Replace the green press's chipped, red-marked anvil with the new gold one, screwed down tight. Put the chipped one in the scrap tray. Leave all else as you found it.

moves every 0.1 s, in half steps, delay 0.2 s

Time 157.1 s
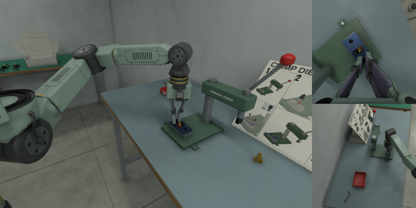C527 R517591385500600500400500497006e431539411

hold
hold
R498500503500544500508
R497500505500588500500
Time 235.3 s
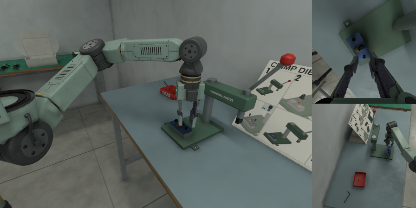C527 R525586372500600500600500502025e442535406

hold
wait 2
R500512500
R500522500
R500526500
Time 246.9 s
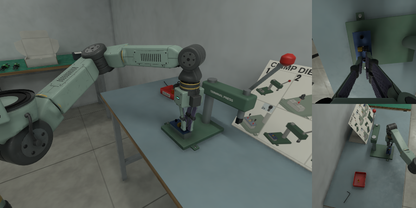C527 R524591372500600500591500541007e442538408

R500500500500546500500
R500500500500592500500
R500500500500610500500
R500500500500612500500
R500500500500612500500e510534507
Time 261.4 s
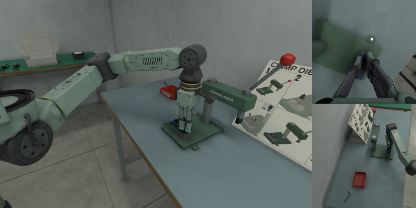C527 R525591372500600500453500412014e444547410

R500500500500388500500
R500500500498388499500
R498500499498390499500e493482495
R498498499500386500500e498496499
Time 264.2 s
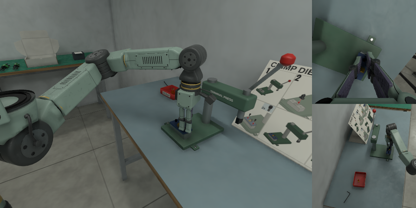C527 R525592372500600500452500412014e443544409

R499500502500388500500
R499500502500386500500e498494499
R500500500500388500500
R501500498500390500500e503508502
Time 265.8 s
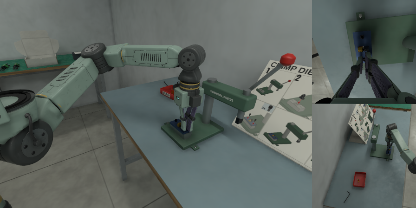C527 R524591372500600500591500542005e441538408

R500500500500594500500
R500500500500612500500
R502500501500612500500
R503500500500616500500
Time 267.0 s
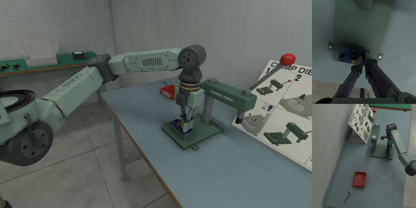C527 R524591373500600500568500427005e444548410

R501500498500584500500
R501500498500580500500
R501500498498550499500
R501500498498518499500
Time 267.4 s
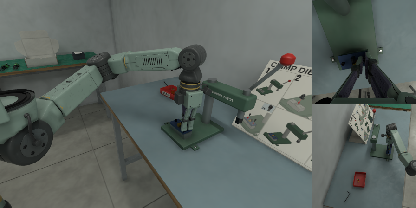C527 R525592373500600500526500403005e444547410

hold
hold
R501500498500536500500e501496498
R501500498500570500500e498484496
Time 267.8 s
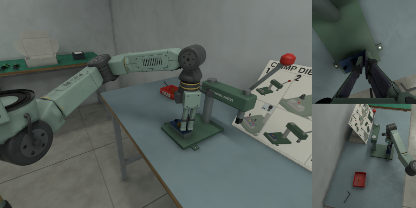C527 R525592373500600500512500401005e444548410

R501500498500582500500
R501500498500578500500
R501500498500550500500
hold
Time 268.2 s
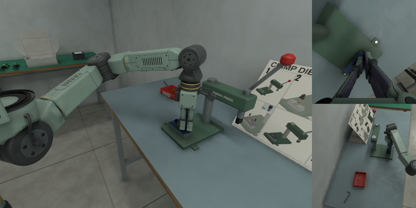C527 R525592373500600500465500406005e444547410

hold
hold
R498500496500516500512
R496500495500532500500
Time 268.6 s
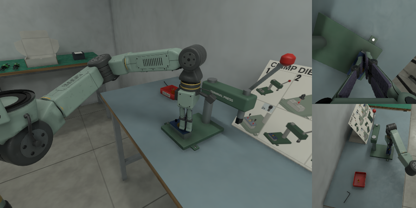C527 R525592373500600500451500413005e445548410

R496500495497536500500e496492499
R500502497500536500500e492478497
R502500501500536500500
R499498502500534500500
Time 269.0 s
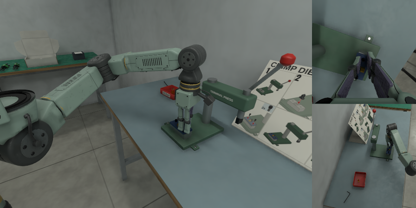C527 R525592372500600500434500425018e444548410

R499496502500522500500
R500492500
R500488500
R500488500
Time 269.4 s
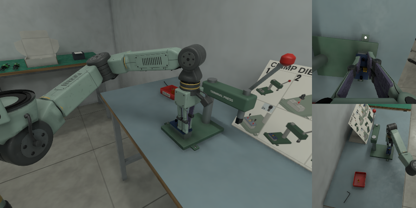C527 R525591372500600500420500440018e444547410

hold
R500498500
hold
hold
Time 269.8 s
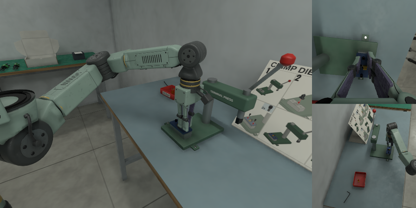C527 R524589372500600500420500440018e444546409

hold
hold
R500502500
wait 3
R502500501500478500496
R502502501500454500500
R502502501500444500500
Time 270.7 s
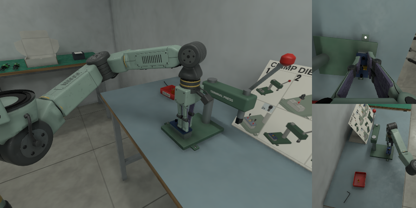C527 R524589372500600500420500440018e444546409

R500502503500440500500
R500502503500420500500
R502502501500400500500
R500502500500392500500
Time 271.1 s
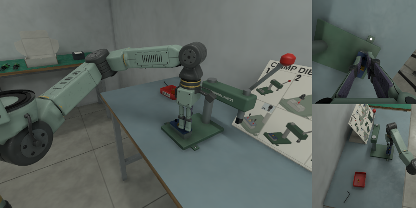C527 R525590372500600500448500414014e443543409

R497504500498390499500
R497504500498386499500e494496501
R498502499500386500500
R501504498500386500500e502504501
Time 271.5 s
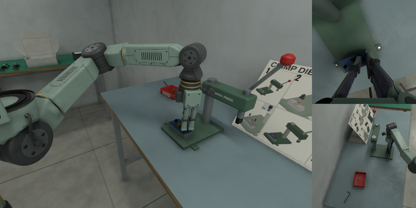C527 R525590373500600500523500403014e441537407

R500502500500388500500e504506501
R500504500500386500500e503502500
R500502497500388500500e502504501
R500502497500386500500
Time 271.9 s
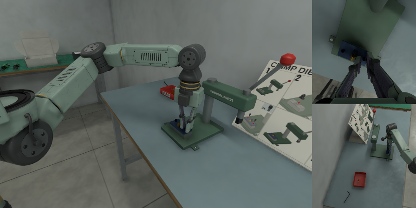C527 R525591373500600500588500453014e441538408

R500504500499394502500
R500502500500434500500
R500500500500476500500e500500500
hold
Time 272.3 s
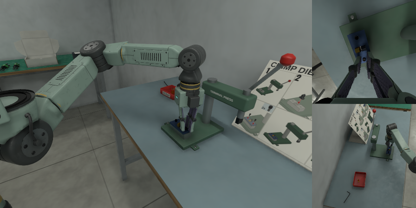C527 R525592372500600500595500532014e441535407

hold
hold
R501500498500500500486
hold
hold
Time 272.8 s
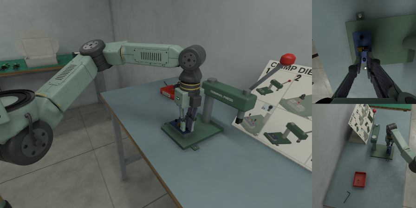C527 R525592372500600500591500542014e441535407

hold
hold
hold
hold
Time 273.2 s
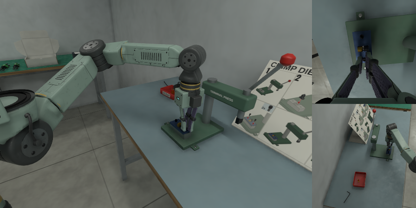C527 R525592372500600500591500542007e441535407

hold
R500500500498536499500
R500500500498570499500
R500500500501582498500
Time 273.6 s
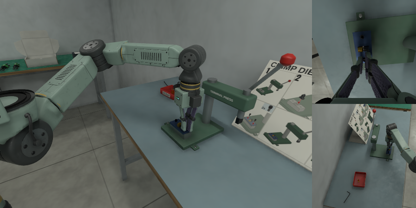C527 R524592372499600500591501542005e441535407

R500500500501580498500
R500500500500550500500
hold
R501500498
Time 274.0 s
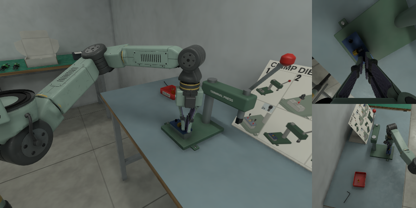C527 R524592372500600500599500489005e442539408

hold
R501500498498506499500
R500500500498534499500
R502500501500566500500
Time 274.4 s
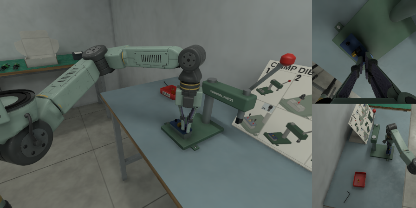C527 R524592373500600500598500480005e442540408

R503500500500582500500
R503500500500578500500
R501500498498550499500
hold
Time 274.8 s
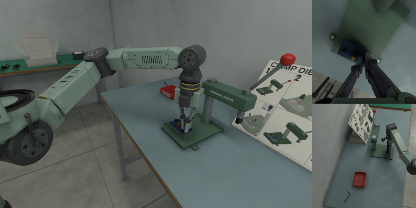C527 R524592373499600500582501443005e443543409

hold
hold
R501500498500534500500e502516504
R501500498500570500500
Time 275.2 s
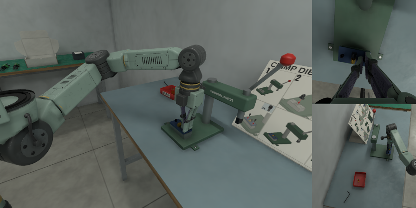C527 R524592373500600500568500427005e443544409

R501500498498584499500
R501500498498580499500e498508503
R501500498498550499500
hold
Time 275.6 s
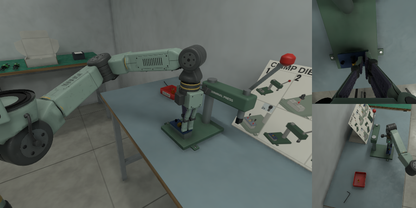C527 R525592373500600500533500406005e444548410

hold
hold
R501500498500534500500
R501500498500570500500e498494499
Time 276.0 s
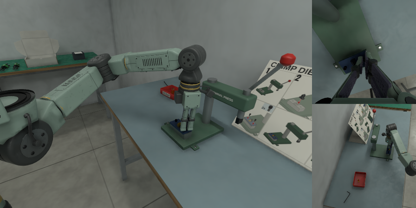C527 R525592373500600500511500401005e444548410

R501500498500584500500e498484496
R501500498500578500500
R501500498498548499500
R501500498498518499500
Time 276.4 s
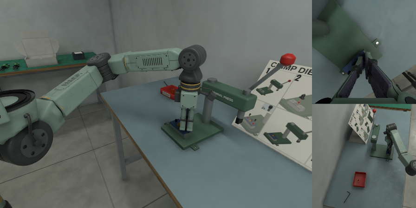C527 R525592373500600500471500404005e444547410

hold
R501500498500500500500
R500500497500502500512
R500500497500514500500
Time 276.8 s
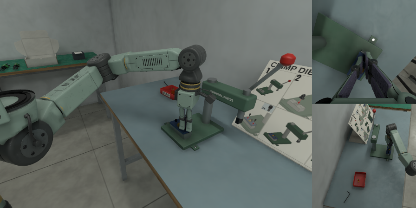C527 R525592373500600500451500413005e444548410

R498500496500528500500
R498502496500536500500
R498500499500538500500
R499502502500536500500e498492499
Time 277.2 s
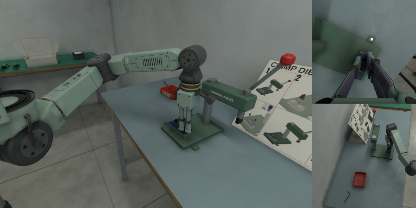C527 R525592372500600500442500419017e444548410

R499500502500534500500e492476497
R499496502500520500500
R502492501500508500500
R502488501
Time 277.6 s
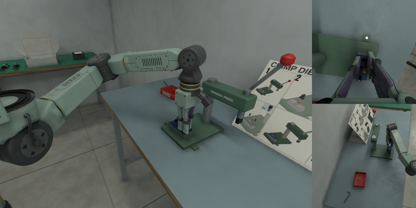C527 R525592372500600500422500438018e444547410

R500488500
hold
hold
hold
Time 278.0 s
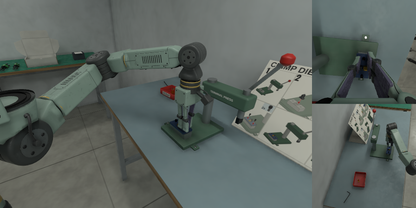C527 R525590372500600500420500440018e444545409

R500500500500476500496
R502500501500454500500
R500502503500444500500
R500502503500440500500
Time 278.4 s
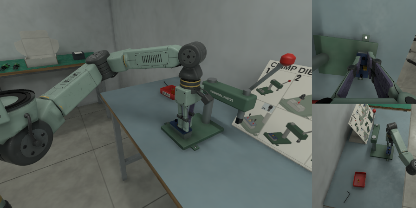C527 R525589372500600500424500435018e444544409

R502502501500422500500
R500502500500400500500
R500504500500388500500
R499504502500386500500e493484495
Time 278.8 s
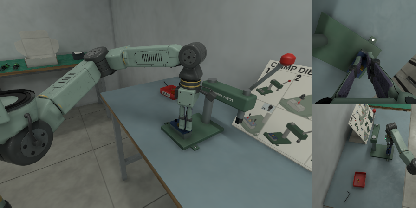C527 R525590373500600500462500407014e443541408

R498502499498386499500e497498500
R498502499498388499500e497498500
R500502500500386500500e502504501
R500504500500386500500
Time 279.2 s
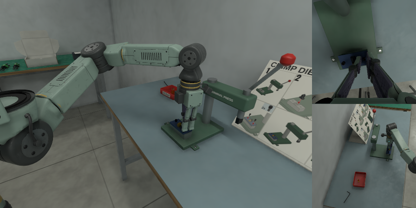C527 R525591373500600500543500410014e441537407

R501504498500388500500e503508502
R498502499500386500500
R501504498499388502500e502506501
R500502500500394500500e503510502
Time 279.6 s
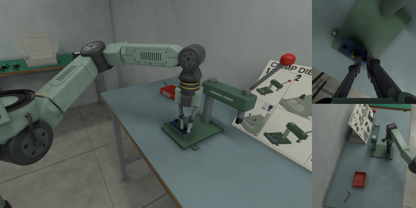C527 R525591372500600500596500472014e441537408

R500502500500436500500
R500502500500476500500
hold
R500500500500500500500
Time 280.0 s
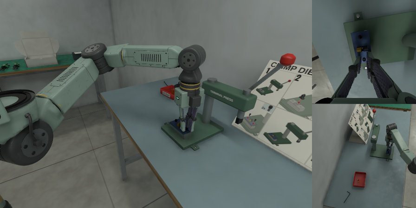C527 R525592372500600500592500540014e442538408

R500500500500500500486
hold
hold
hold
hold
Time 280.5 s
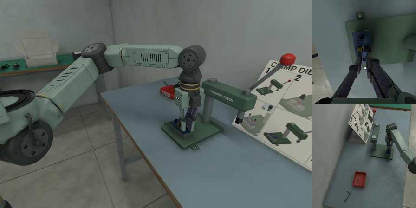C527 R525592372500600500591500542010e442538408

hold
hold
hold
R502500501500546500500
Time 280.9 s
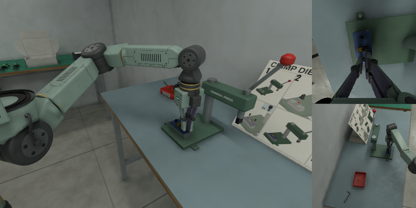C527 R524592372500600500591500542005e442538408

R500500500500586500500
R500500500500566500500
hold
R501500498498504499500
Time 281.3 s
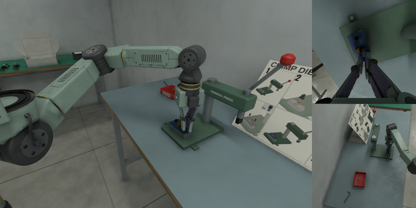C527 R524592372499600500599501512005e442540408

hold
hold
R500500500500546500500
R500500500501586498500
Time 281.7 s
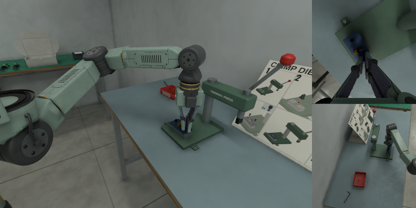C527 R524592372500600499600500501005e442541409

R501500498500566500500
R501500498500524500500
hold
hold
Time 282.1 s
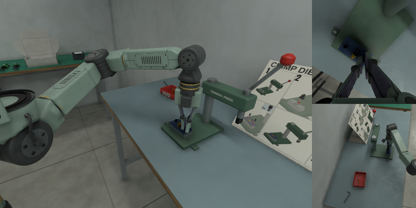C527 R524592373500600500593500462005e443544409

R501500498498546499500e504520505
R503500500498584499500
R503502500498564499500
R501502498500524500500
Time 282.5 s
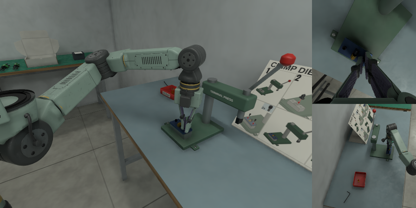C527 R524592373500600500586500449005e443545410

R501502498500506500500
hold
hold
R501502498500514500512
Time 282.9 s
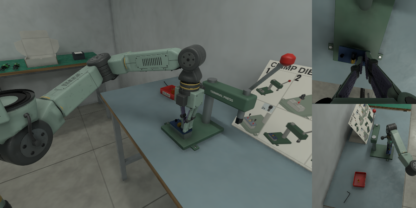C527 R524592373500600500568500426006e444547410

R502502497500528500500
R503502495498534499500
R502502497498538499500e498494499
R500500500500550500500e495482497
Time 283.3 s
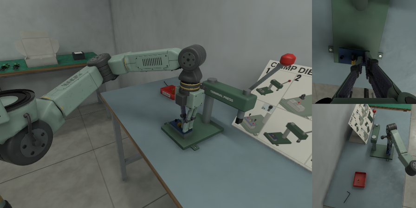C527 R525592373500600500560500420009e444548410

R500502500500562500500
R500502500500568500500
R500500500500566500500
R500496500500542500500
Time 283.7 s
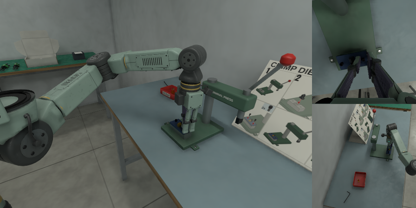C527 R525592372500600500527500404018e444547410

R500492500
R500488500
R500488500
hold
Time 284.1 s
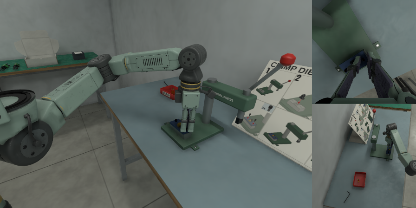C527 R525591372500600500496500400018e445548410

hold
hold
R500486500500500500496
R498474503500506500500
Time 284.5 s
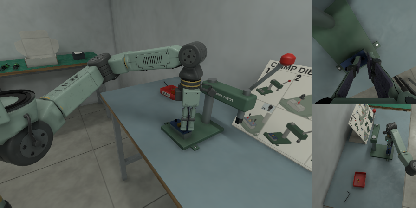C527 R525589372500600500496500400018e445547410

R490478517500540500500e480474501
R481492533500578500500e470488508
R478500541500596500500e465496512
R477502543500600500500e465500512
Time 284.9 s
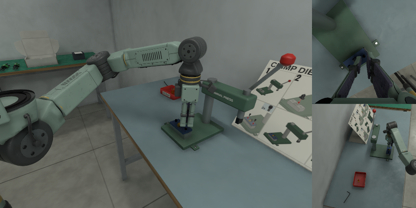C527 R524586373500600500484500401014e443544409

R477500543500598500500e467502511
R478500538500592500500e465492507
R487500525500560500500e476486503
Re493494500
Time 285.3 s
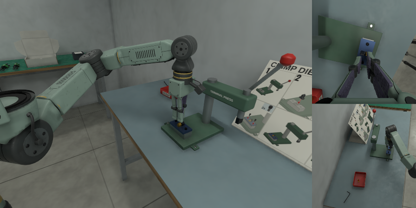C527 R519586382500600500423500436014e436544412

R500500500
hold
R500502500
R500512500
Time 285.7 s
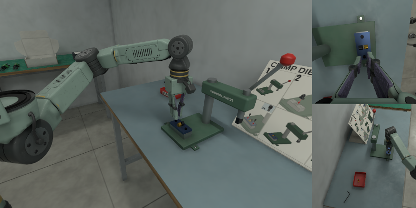C527 R517586385500600500409500458014e433543412

R500522500
R500526500
R500522500
R500514500
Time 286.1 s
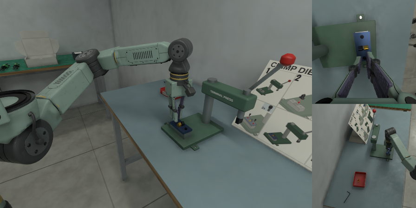C527 R517589385500600499409500458014e433544413

hold
hold
R498500499500500500492
hold
hold
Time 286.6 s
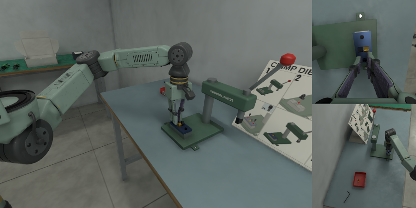C527 R517591385500600500409500458014e433545413

hold
hold
hold
hold
